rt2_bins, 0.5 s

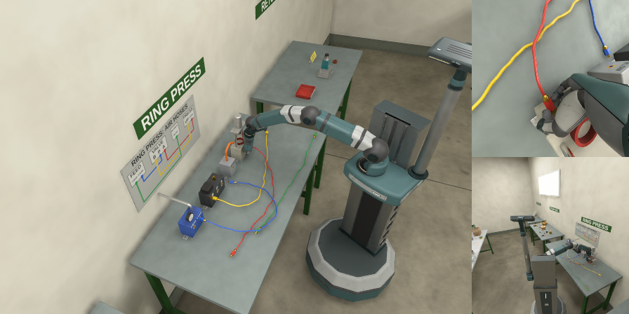R 276 -669 47, -38 -57 -73, 65 40 -65, 13, tips 19 27 107, 17 66 107, 7 44 65. Base. Camera 1258 542 1473, -42 -58 -70, -77 64 -7

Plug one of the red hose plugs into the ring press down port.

0 121 143 129 111 120 121 218 127 130 128 128 127 128 128 128 133 128 128 128
